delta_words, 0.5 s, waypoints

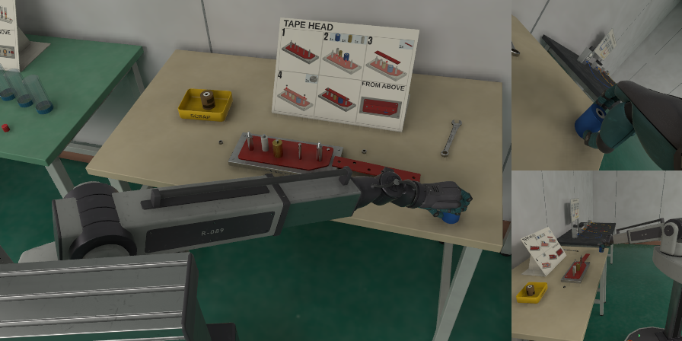R 399 1021 823, 44 90 4, 89 -44 9, 41, tips 15 18 122, 23 76 123, 6 72 123, -8 29 70, -16 30 61. Base. Camera 1058, -7 71 70, 100 10 0

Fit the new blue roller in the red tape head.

R left 3 up 75 away 2 tipaway 0 close 15t501523494i499491499m500488496r500499494l501501497
